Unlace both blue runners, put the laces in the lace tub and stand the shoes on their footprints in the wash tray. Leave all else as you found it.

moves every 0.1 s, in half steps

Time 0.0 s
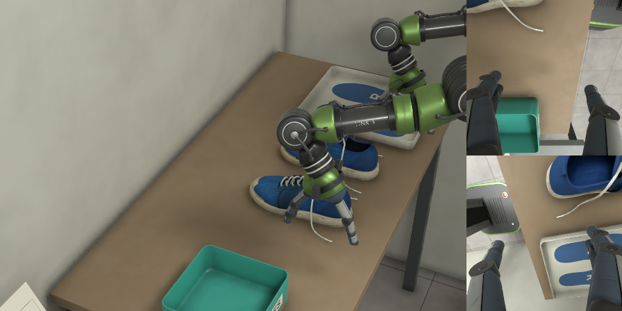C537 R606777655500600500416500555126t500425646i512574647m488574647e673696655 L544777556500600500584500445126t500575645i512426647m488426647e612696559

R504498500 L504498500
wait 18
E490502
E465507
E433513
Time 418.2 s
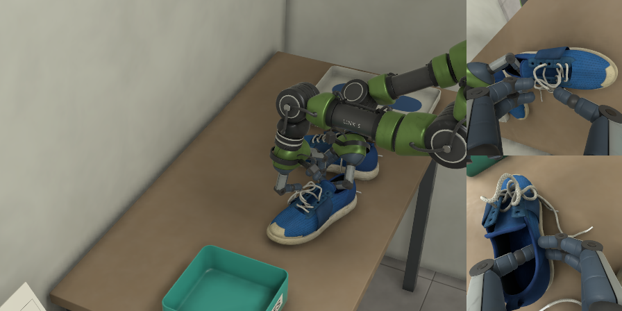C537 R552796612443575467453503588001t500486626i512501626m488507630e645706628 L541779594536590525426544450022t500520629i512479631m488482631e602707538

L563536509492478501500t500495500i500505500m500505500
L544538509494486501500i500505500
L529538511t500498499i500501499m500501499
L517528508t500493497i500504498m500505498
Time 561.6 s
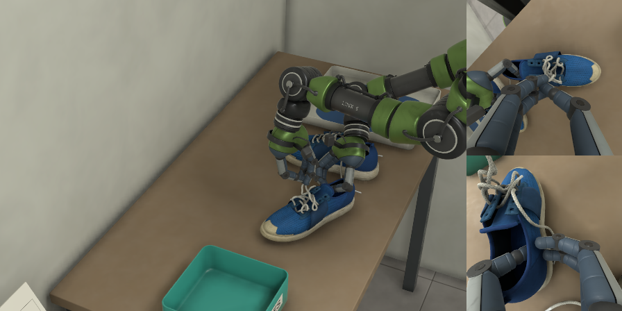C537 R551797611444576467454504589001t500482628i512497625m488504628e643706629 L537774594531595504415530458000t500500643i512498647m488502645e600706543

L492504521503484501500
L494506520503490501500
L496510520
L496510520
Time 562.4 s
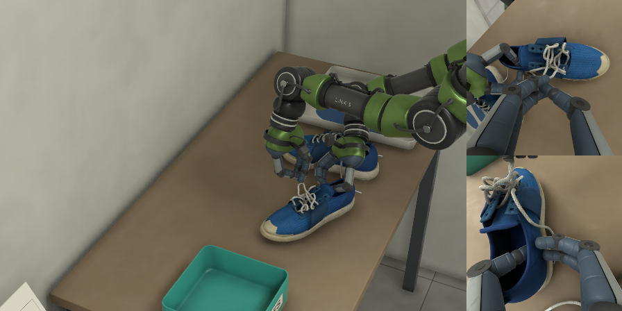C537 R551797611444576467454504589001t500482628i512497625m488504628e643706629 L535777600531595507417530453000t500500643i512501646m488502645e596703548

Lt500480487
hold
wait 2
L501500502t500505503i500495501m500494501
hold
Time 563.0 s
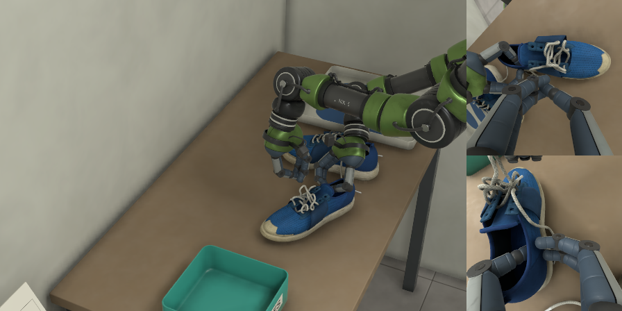C537 R551797611444576467454504589001t500482628i512497625m488504628e643706629 L535777600531595507417530453000t500501644i512499646m488499646e595703548

hold
Lt500503501
Lt500502500i500501499m500500499
Lt500503501i500500499m500499500
Lt500504501i500499500
Li500499500
hold
Lt500503501
hold
L501494497t500504501i500498500m500497500
L503480492504498498500t500513502i500490501m500489501
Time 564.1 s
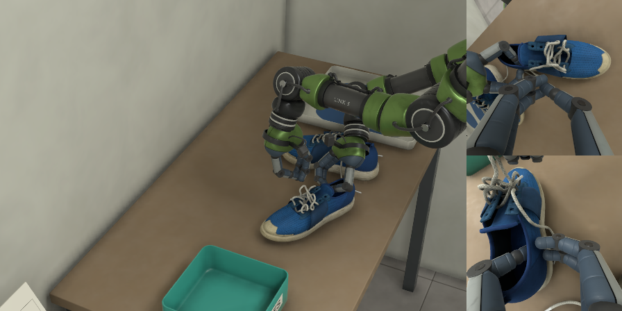C537 R551797611444576467454504589001t500482628i512497625m488504628e643706629 L535777601531595507417530453000t500502643i512497646m488497646e595703548

L507472481510496498500t500524502i500481501m500481501
L511472466517494494500t500526502i500480501m500475502
L515480451524492494500t500518501i500482501
L519488441530490493500i500490500m500490500
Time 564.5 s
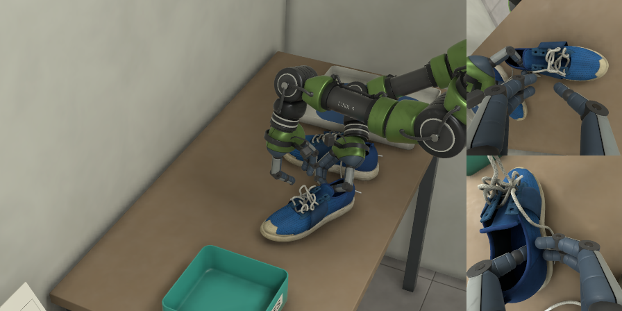C537 R551797611444576467454504589001t500482628i512497625m488504628e643706628 L536773596532593515419536454032t500526645i512478647m488476647e599706543

L518492443530490493500
L513496461t500501500
Lt500499500
Lm500501500
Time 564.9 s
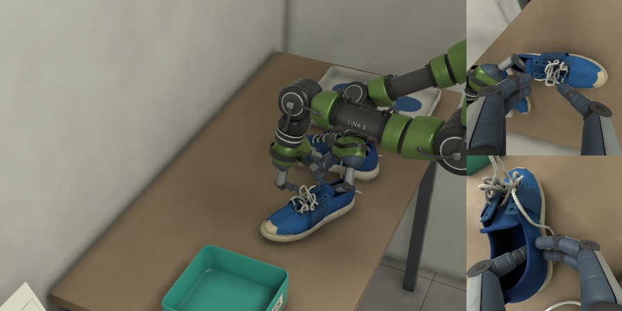C537 R551797611443576467454504589001t500482628i512497625m488505628e643706629 L538772589534590528422544455039t500529645i512473647m488472647e605708535

L502500499i500501500
hold
Lt500499501m500501500
L502500499501500502500t500498501i500503500m500503500
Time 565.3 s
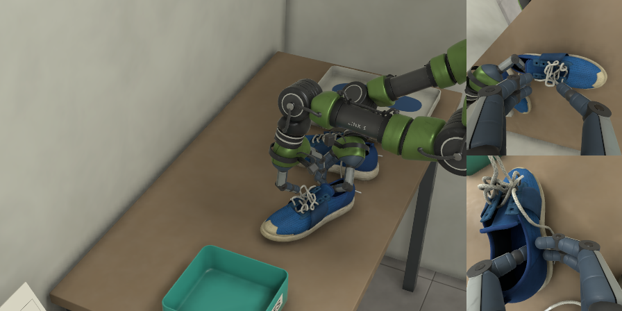C537 R551797611444576467454504589001t500482628i512497625m488505628e643706629 L538772589534589529422544455038t500528645i512473647m488473647e605708535

L505506498510494513500t500490500i500506500m500511500
L511512495521488528500t500494500m500506500
L518518492531482541500t500494500i500506500m500506500
L522518490535478548500t500495500i500506500m500504500
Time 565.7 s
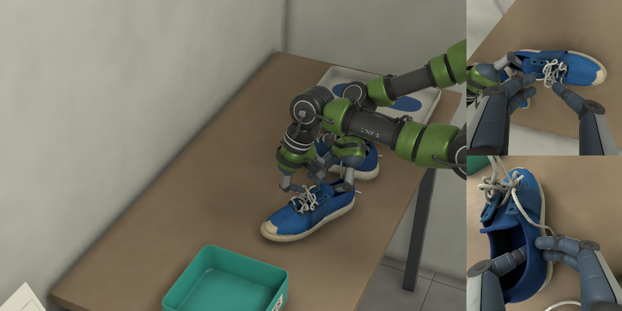C537 R551797611444576467454504589001t500482628i512497625m488505628e643706629 L539774589522590538420539455024t500521646i512479647m488480647e613710529

L523520492538478551500t500495499i500504499m500505499
L522520495536478550500t500498500i500502500m500502500
L515524500531482541500t500499500i500502500m500501500
L510526508523486531500
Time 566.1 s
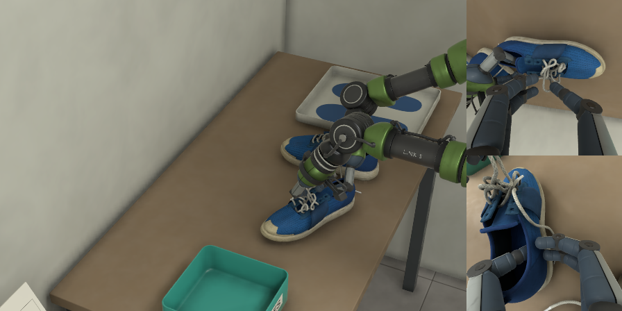C537 R552797611444576467454504589001t500482628i512497625m488505628e643706629 L541777588496584554417527452017t500517645i512483647m488484647e630711518

L504530518515492518500
L499532522
L497526519
L497516512501500502500
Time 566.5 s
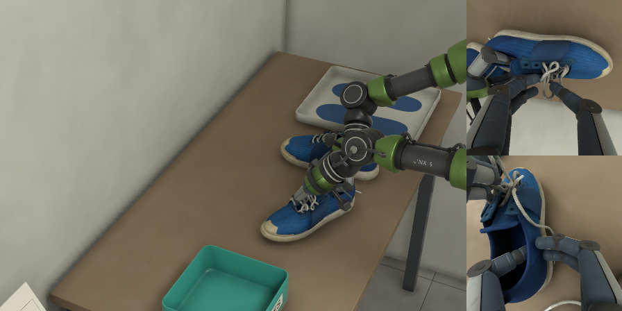C537 R552797611444576467454504589001t500482628i512497625m488505628e643706629 L542782591485578560416523450016t500517646i512484647m488484647e631710517

hold
hold
hold
L498498505t500497500i500503500m500503500
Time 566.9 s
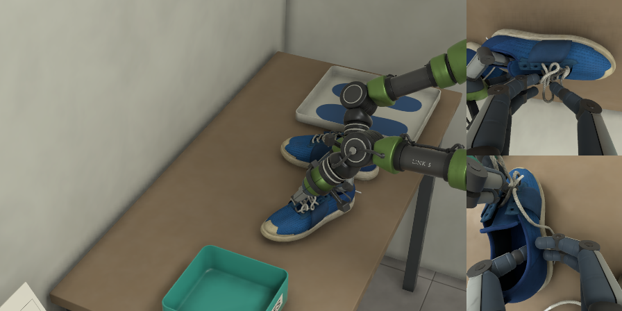C537 R552797611444576467454504588001t500482628i512497625m488505628e643706629 L541783591485578560416522450016t500517646i512484647m488484647e631711517

L496496506t500495500i500506500m500506500
Lt500495500
Lt500495500i500506500m500506500
Lt500495500i500506500m500506500
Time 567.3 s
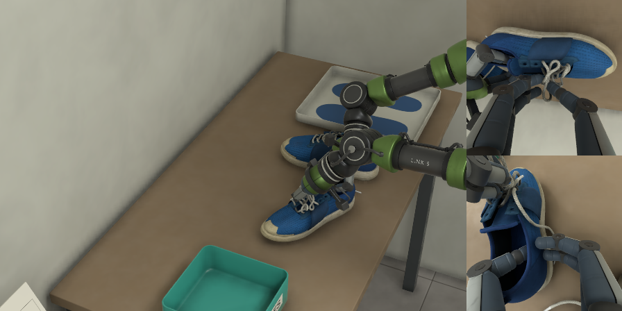C537 R552797611444576467454504588001t500482628i512497625m488505628e643706629 L541782592485578560416522450006t500512646i512489647m488489647e630711518

L501500502t500495500i500506500m500506500
Lt500494500i500506500m500506500
Lt500494499i500507499m500506499
Lt500493499i500508498m500506499
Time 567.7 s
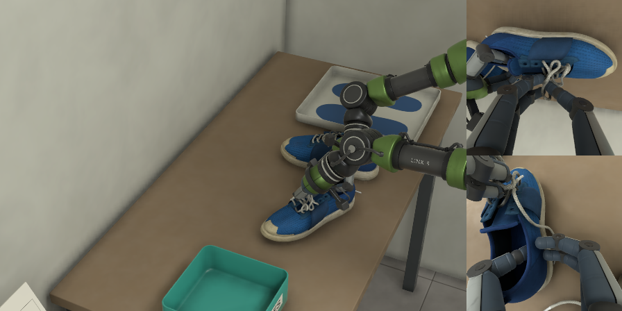C537 R552797611444576467454504588001t500482628i512497625m488505628e643705629 L541782592485578560416522450000t500509647i512492649m488496647e630711518

Lt500492497i500508497m500504498
Lt500482491i500516493m500511495
Lt500473484i500524488m500518490
Lt500471482i500526486m500520489
Lt500474483
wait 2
L499498503
